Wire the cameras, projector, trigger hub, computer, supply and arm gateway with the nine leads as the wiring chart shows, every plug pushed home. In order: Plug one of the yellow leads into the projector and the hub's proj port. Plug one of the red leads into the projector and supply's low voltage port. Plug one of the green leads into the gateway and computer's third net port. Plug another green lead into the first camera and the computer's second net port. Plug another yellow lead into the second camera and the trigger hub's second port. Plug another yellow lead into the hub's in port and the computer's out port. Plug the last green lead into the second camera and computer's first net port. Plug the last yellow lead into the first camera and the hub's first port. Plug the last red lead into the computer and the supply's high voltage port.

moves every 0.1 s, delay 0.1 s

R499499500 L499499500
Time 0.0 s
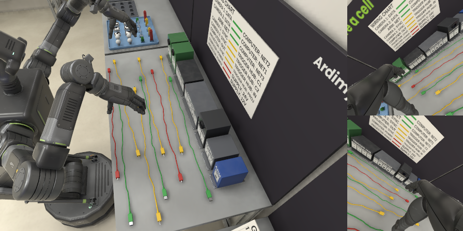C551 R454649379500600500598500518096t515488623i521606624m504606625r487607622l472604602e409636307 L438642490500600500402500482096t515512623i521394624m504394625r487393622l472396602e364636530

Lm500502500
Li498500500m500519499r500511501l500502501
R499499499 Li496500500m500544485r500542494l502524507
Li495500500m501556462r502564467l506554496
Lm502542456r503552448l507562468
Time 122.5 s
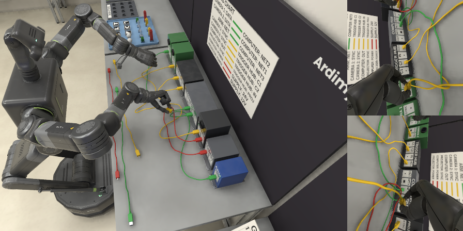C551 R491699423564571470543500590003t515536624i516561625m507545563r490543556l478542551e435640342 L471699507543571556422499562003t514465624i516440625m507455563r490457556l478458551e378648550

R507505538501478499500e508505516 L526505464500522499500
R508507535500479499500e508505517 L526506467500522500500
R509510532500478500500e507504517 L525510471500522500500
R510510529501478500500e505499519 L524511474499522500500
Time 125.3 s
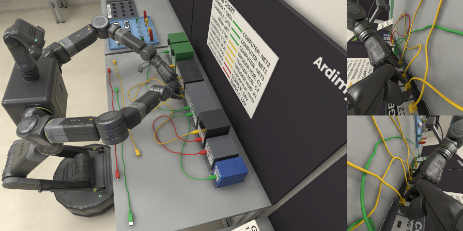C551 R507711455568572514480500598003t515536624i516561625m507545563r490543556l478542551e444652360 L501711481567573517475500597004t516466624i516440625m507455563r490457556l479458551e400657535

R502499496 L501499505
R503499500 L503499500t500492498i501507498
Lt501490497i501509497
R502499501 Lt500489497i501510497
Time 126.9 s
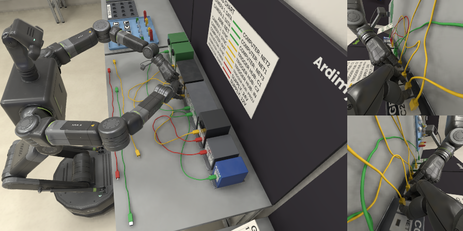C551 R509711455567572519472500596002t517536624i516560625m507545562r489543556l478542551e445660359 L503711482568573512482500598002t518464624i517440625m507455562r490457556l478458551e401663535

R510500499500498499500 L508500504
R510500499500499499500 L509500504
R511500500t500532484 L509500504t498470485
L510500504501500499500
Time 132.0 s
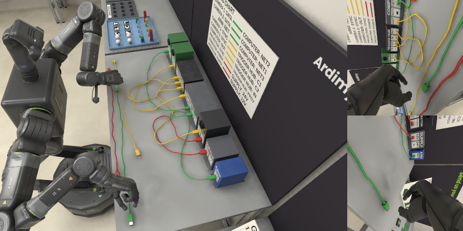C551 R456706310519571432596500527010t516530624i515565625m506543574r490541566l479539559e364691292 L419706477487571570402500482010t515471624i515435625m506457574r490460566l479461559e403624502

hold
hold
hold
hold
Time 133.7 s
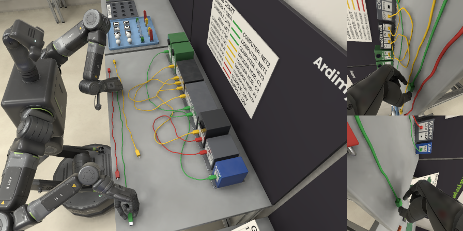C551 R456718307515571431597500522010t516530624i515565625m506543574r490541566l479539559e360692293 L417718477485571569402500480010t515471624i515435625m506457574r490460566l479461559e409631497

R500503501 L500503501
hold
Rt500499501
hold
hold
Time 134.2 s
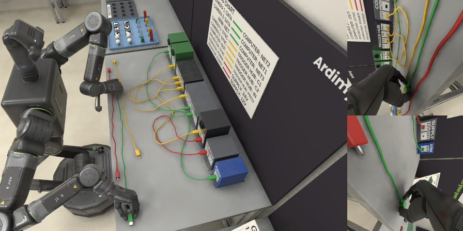C551 R455720307516571431597500522010t515530624i515565625m506543574r490541566l479539559e359692293 L417720477485571569402500480010t515471624i515435625m506457574r490460566l479461559e410632496

Rt500499500
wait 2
Rt500505500i500496500 Lt500496500i501505500
hold
Rt500505500i500496500 Lt500496500i501505500
Rt500505500i500496500 Lt500496500i500506500
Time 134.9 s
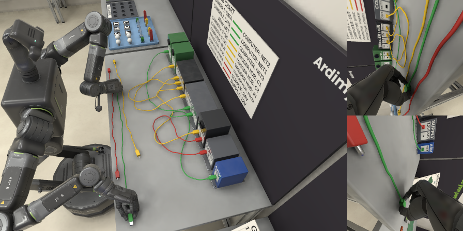C551 R455720307516571431597500522005t515532625i515562625m506543574r490541566l479539559e359692293 L417720477485571569402500480006t515468624i516439626m506457574r490460566l479461559e410632496

Rt500501500i500499500 Lt500498499i500504499
Rt501507498i501493498m500500499r500500499l500500499 Lt501492497i502510496m500500498r500500498l500500498
Rt501513495i502487495m500500497r500500497l500500497 L500500502t501488496i502512495m500500497r500500497
Rt502517494i503484494l501500497 Lt501492498i501506498l501500497
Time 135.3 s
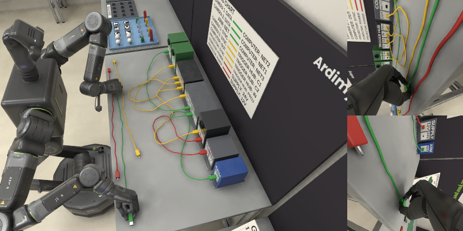C551 R455720307516571431597500522003t515534625i515561625m506543573r490541566l479539559e359692293 L417720477485571569402500479004t515468624i516441625m506457573r490459565l479460559e410632496

Rm500500497r500500497 Lm500500497r500500497
Rt502517494i503484494m500500497r500500497l501501497 Lm500500497r500500497l501499498
Rm500500497 Lm500500497l500500498
Rm500500497r500500497 Lm500500497r500500497l500500498
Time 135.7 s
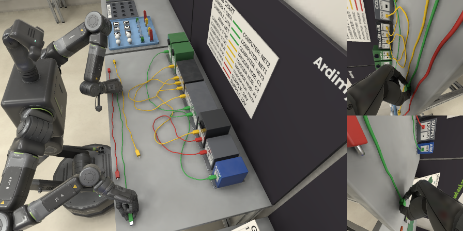C551 R455720307516571431597500522002t515535624i516560625m506544570r490541562l479539555e359692293 L417720477485571569402500480004t515467624i516441625m506457570r490460561l479460556e410632496

Rm500500497r500501497l500500498
R500498502 L500499501m500500497r500499497l500499498
R501491504m500500497r500501497l500501498 L501492501
R502483508500499500500 L503484502500501500500
R504476517500494500500 L507477505500505500500m500499498r499499499l500499499
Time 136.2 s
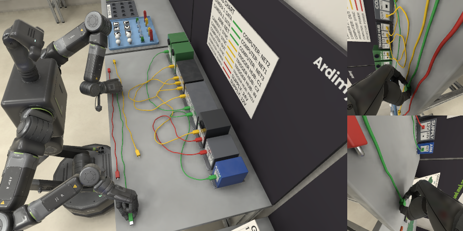C551 R456720307515571431598500522002t515535624i516560625m506544566r490542558l479540553e360692292 L417720477485571569402500480004t515467624i516441625m506456566r491459558l479459553e410632496

R505475525500489500500m500501498r500501498l500501499e510498499 L510475508500511500500
R508474535500484500500 L514476512500516500500
R511476542500481500500 L517477515500519500500
R513480549500480500500 L521480518500520500500i501508498m500500499r500499499l500500499e469484538
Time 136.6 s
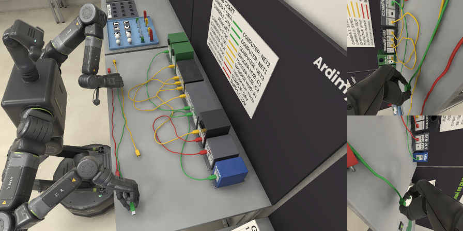C551 R458711315524571434594500534003t515535624i516560625m506545563r490542556l478541551e364690292 L421711480494571571400500491004t515467624i516441625m507455564r490458557l478458552e403625504

R515483552500480500500 L523483520500520500500t501491497i502509497
R516485554500482500500 L524486521500519500500t501489497i502511496
R516487554500483500500 L523488521499517499500t501487496i502512495
R516489555500483500500 L523489522499516499500t501486496i501514495
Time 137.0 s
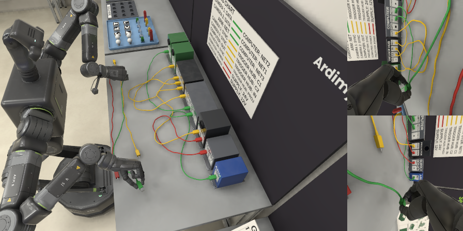C551 R464704334540571441583500556003t515535624i516560625m506545563r490543556l478542551e375682291 L430704486511570570401499517004t515467624i516441625m507455564r490457556l478458551e392621519

R516490555500484500500 L523491522499516500500t502484495i502515495e470522548
R516492554501484500500 L524492522500516500500m500499499e472534551
R516493555501485500500 L524494523500515500500i503516494e473537547
R517495555501485500500 L524495524500515499500e472536539
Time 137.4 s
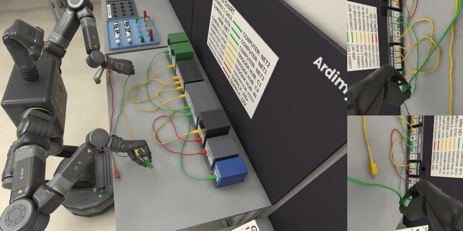C551 R471701355551571451569501572003t515535624i516560625m506545563r490543556l478542551e391669294 L440701494525571566407499537003t515466624i516441625m507455563r490457556l478458551e380628537

R516495555500485499500e540466523 L524496523500515499500e472531532
R516497554500485499500 L523497523500515499500e473530527
R517496554500485499500t503516494 L523497523500515499500e475528523
R517499554500485500500 L523499523499515500500e478525518
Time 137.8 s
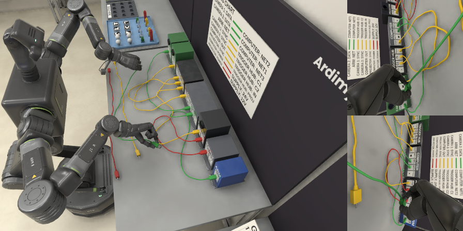C551 R478699376560571462554500584003t515535624i516560625m506545563r490543556l478542551e406657302 L450699502538571560416500554004t515466624i516441625m507454563r490457556l478458551e370640550

R517500554501485500500 L523500523499515500500
R516501554501484500500 L524501523500515500500e486517510
R517501554501484500500 L524501522500516499500e489515508
R518502553500484499500 L525503522500516500500e494513506
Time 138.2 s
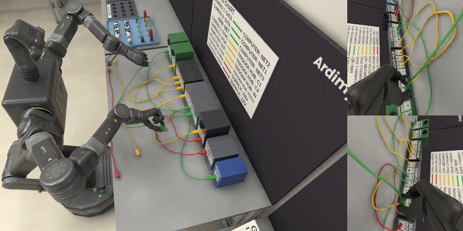C551 R485700397566571474536500593003t516535624i516560625m506545563r490543556l478542551e419649315 L459700510548571551428500569004t515467624i516441625m507454563r490457556l478458551e363648556

R518504553500483499500 L525505522500517500500e498512504
R518505550501483500500 L524506522500517500500e502510502
R519506548501482500500 L524506521500517499500e507513501
R519508543501482500500 L524507520500517499500e510518501
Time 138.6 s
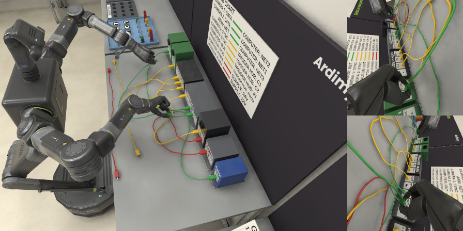C551 R492701418570571489515501599003t516535624i516560625m506545563r490543556l478542551e430646329 L469702519558572539444499583004t515467624i516441625m507454563r490457556l478458551e362652557

R519509540500482499500 L524508519500518499500e513527501
R519511535500482500500e515501532 L523510517500518499500
R519510530500483499500e515513525 L522511514500518499500
R518511524501485499500 L520512511500516499500
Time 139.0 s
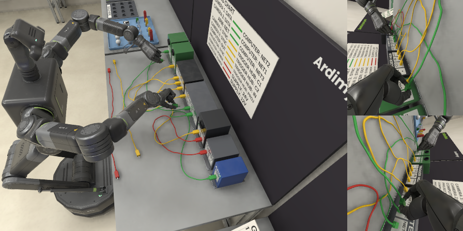C551 R499705435570571505492501600003t516535624i516560625m506545563r490543556l478542551e436644343 L479706526565571525464500593004t515466624i516441625m507454563r490457556l478458551e367661557

R517513517501490499500 L518512507
R514512511 L515511505501504499500
R508508505 L509507502t502490497i501510497r500499499
R502502502 Lt501494498i500506498
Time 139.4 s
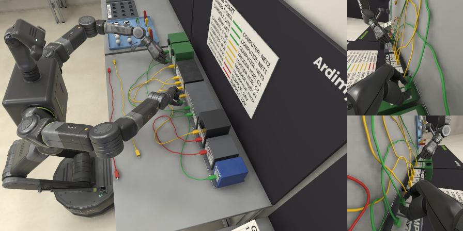C551 R506710443569571515478500598003t516535624i516560625m506545563r490543556l478542551e441653349 L487711529569571516477501597004t515466624i516441625m507454563r490457556l478458551e374668555

hold
L499498498500500500500m500501501
Lr500500501
hold
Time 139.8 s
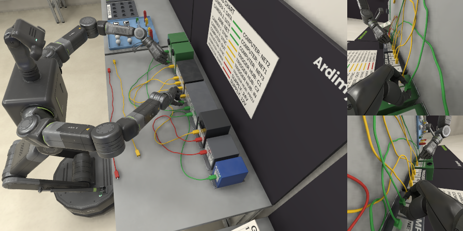C551 R507711444569571515478500598003t516535624i516560625m506545563r490543556l478542551e442654349 L488712530569571516478500597005t516467624i516440625m507455563r490457556l478458551e375669555

hold
hold
R498499497 L498497498
hold
hold
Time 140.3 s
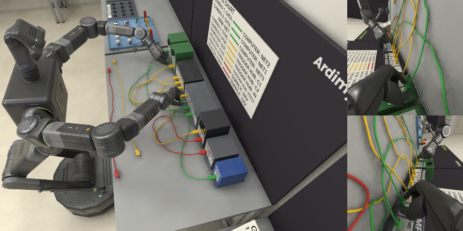C551 R507711444569571515478500598003t516535624i516560625m506545563r490543556l478542551e442654349 L488712530569571516478500597004t516467624i516440625m507455563r490457557l478458551e375669555

R499498499 L499499498
hold
hold
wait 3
R500499499501498501500 L501497499499502500500
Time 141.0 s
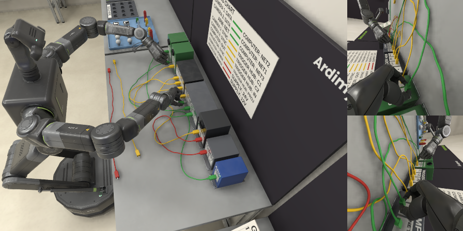C551 R507711444569571515478500598003t516535624i516560625m506545563r490543556l478542551e442654349 L487711529569571516478500597004t516467624i516440625m507455563r490457557l478458551e375668555

R502498499501497501500 L504497498498504500500
R505499499501497501500 L506497498
R506498501 L507498499
R504499503 L506498498
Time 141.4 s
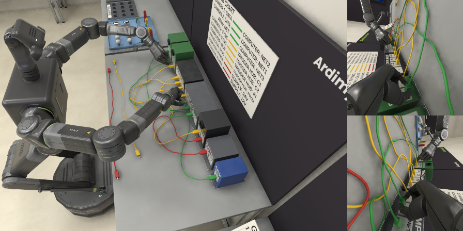C551 R508711444568571518475499597003t516535624i516560625m506545563r490543556l478542551e442658348 L489711529569571512481502598004t516467624i516440625m507455563r490457557l478458551e377670554

R501498504 L503498496
R501499499 L501498501
R502499493 L499498506t499492498i502509497
R502499494 L500499505t498494499i501507498
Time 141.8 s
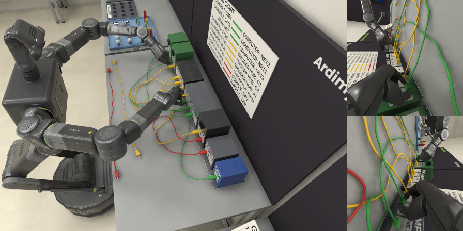C551 R509711444568571518475499597003t517535624i516560625m506545563r490543556l478542551e443659349 L490711529569571512481502598004t517467624i516440625m507455563r490457557l478458551e378670553

R502499499 L502499500t499492498i502509497
L503499497t500490497i501510496r500500499
R502499501 L503499498t501488496i502512496m500500499
Lt500486496i501513496
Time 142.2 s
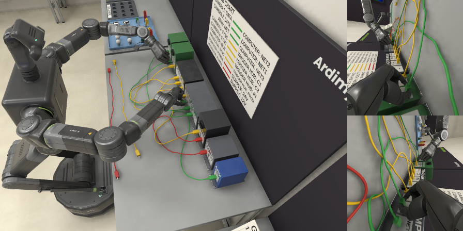C551 R510711444568571518475499597003t516535624i516560625m506545563r490543556l478542551e443661349 L491711529569571512481502598004t516467624i516441625m507455563r490457556l478458551e379670553

Lt500485495i502514495
Lt500485495i503516494
Li503516494
hold
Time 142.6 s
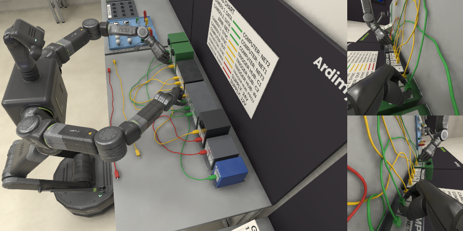C551 R510711444568571518475499597003t517535624i516560625m506545563r490543556l478542551e443661349 L491711529569571512481502598003t516466624i517441625m507455563r490457556l478458551e379670553

Rt501518494i502481493 Lt500482494i502518493
R502499499t503528488i505471487 L502498500501502500500t501472488i504528486m500500501
R503499499500499500500t503532485i506468484 L503498500501504500500t502469485i506531483
R504499499499498500500 L504498501502504500500t502468485i506532483
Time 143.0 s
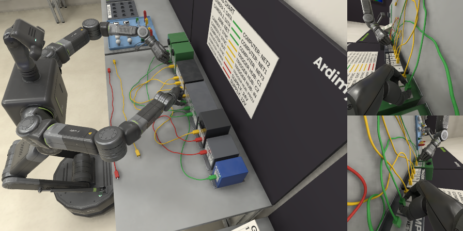C551 R510711444568571518475499597002t517535624i516560625m506545563r490543556l478542551e443661349 L491711530569571511482501598003t517466624i517441625m507455563r490457556l478458551e379670553

R506499499498498499500i507468483 L505499501502503501500m500499500
R507499499497498499500 L506499502503503501500
R507499499497497499500 L507498502503503500500
R508499498498497499500 L507498502503503500500
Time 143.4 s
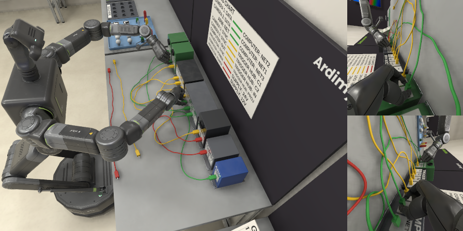C551 R511711445567572518472502596002t517536624i516560625m506545563r490543556l478542551e444662351 L492711530569572510487499599002t517465624i516441625m507455563r490457556l478458551e382671551

R509500498498498499500 L508499503502502500500
R509500498498499499500 L509499503502502500500
R510500499 L509500503
R511500499 L510500503e507496495
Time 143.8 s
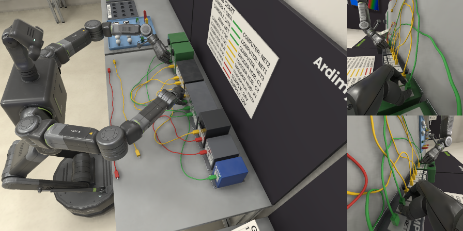C551 R512710444567572519468505595002t518536624i516560625m506545563r490543556l478542551e444664352 L492711530569572509491496600002t518465623i516441625m507455563r490457556l478458551e384671550

R511500499500500499500t500531485 Le505496497
R511500498 L508499502
R511500498 L509500503t499470486
hold
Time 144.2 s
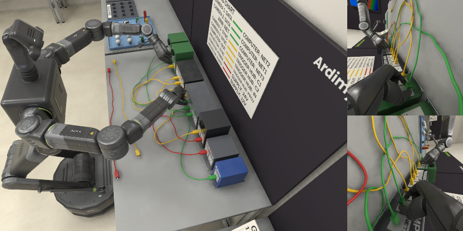C551 R513711445567572519467505594001t518536624i516560625m506545563r490543556l478542551e445664353 L493711530568572509491496600002t518465623i516441625m507455563r490457556l478458551e385670549

R509500498 Lt501469485
L508500503501499499500
Rt499530486
hold
R506499498t498518493i503481492 L505500502t500482493i503519492
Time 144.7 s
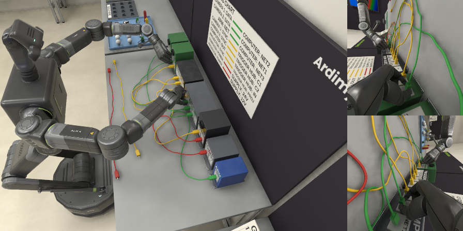C551 R513711445567572519467505594001t518536624i516560625m506545563r490543556l478542551e445665353 L494711530568572509492495600002t519465623i516441625m507455563r490457556l478458551e386670549

R499499498t500502500i500498500 L498499499t500498500i500502500
R495498498t500499500i500501500e497489494 L495499497t500501500i500499500
Rt500498500i500501500e498493496 L495498497t500502500i500499500
R495496498t500498499i500501499 L494496497t500501499i500499499
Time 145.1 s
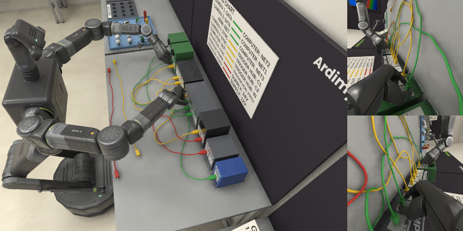C551 R512711445567572518468506595005t518534624i515562626m506545563r490543556l478542551e444663352 L493711530569572510491495599005t519467624i516439626m507455563r490457556l478458551e384669550

R492493497t500498500i500501500 L491493497t501501500i500498500
R487487493500502500500i500501500 L487487496500498500500t501501500
R483481488500507500500i500501500 L482480493500492500500
R480477481501513500500t500499500r500500501 L478477488500486500500t499501500m500500502r500501502l500501501
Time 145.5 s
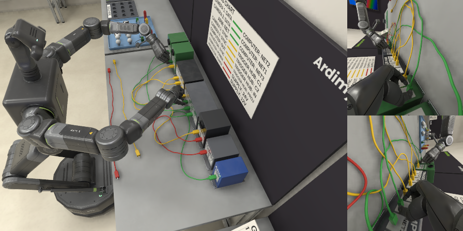C551 R509708443567572517470506595008t518532624i515564625m506545563r490543556l478542551e443660350 L490708529569572511489495599008t519469624i516437625m507455563r490457556l478458551e381668552

R479476474501516499500t500498500m500500502r500499502l500499501e480451482 L476475483500482499500t497502500i499499500m500501505r500503503l501502503
R480478465501517500500t499498500m500500504r500497503l501497503e477453480 L476478479500481499500m500502507r500503505l501502506
R483481458500517500500t498498500m500499504r500498505l501498505e476466475 L477480475500481499500t497501501i499499500m500501504r500501506l500500504
R487485452501517501500m500499507e477483468 L478484473499481500500t498501501m500500502r500500505l500500503
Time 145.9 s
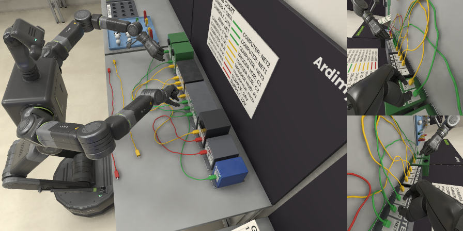C551 R502699433570571504489505599010t518530624i515565625m506544565r490540558l479539553e436644343 L481700524565571527467495594009t517470624i515436625m507456569r490460560l479461555e371659556

R489488449501517500500t498499500m500500505r500500503e479500462 L478486471499482500500m500500502r500501503l500500502
R491488447501516500500m500501504r500500502l500501503e479509459 L479488471499483500500r500500502
R491491447500515500500m500500502r500500502l500500504e479513461 L478491472500484500500m499500502r500500502l500500502
R492491446500514500500m500500502r500500502l500500503e476509464 L479491472500484500500m499500502
